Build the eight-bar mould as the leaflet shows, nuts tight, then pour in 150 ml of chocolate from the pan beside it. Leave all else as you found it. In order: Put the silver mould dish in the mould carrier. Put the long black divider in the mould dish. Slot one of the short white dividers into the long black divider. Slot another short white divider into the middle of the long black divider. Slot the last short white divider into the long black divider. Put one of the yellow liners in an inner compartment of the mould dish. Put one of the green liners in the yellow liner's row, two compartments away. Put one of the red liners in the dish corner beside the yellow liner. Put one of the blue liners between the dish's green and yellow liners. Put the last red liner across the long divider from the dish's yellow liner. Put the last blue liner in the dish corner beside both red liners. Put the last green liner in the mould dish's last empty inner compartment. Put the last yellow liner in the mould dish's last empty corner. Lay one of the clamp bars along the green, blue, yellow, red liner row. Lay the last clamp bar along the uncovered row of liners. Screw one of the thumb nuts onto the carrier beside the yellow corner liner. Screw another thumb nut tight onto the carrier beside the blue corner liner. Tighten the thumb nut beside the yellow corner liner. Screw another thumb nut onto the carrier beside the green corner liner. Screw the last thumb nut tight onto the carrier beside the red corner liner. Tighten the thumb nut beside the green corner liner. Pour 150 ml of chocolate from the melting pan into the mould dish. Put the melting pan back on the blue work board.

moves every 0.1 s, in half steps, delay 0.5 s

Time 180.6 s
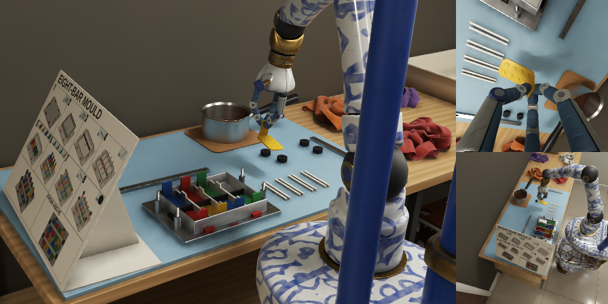C524 R521639604481598505451486586000t500491646i505504646m495504645e554540531

R464532452500496509500
R481534474
R495528491
R499518498
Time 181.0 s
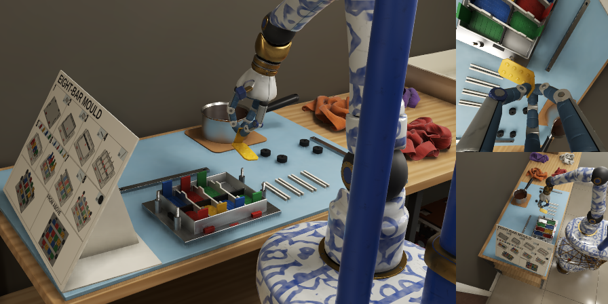C524 R506638584471596506449479583000t500491646i505504646m495504645e556535518

hold
hold
hold
hold
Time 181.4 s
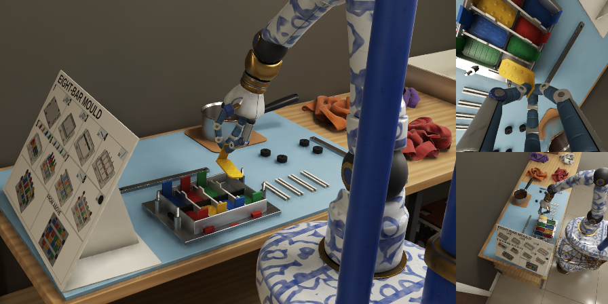C524 R501644578468594506448477582000t500491646i505504646m495504645e555535518

hold
R496500500
R491504500499502503500
R493510499
R500516500
R500516500
R500512500
